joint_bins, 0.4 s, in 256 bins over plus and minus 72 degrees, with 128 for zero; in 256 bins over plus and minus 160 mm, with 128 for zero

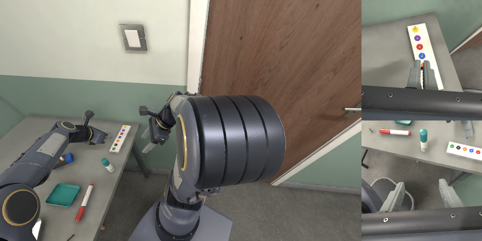R joints 70 -27 17 133 39 66 66, 279 -283 184, 48 42 -77, 66 -75 0, 60. L joints -41 71 -9 54 30 47 111, 528 -282 82, 2 -61 -79, -100 -3 0, 4. Torso joints 407. Camera 9 -72 659, 31 -60 -74, -89 -46 0

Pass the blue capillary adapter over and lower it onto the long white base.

128 128 128 128 128 128 128 139 125 137 127 115 127 131 135 0 128
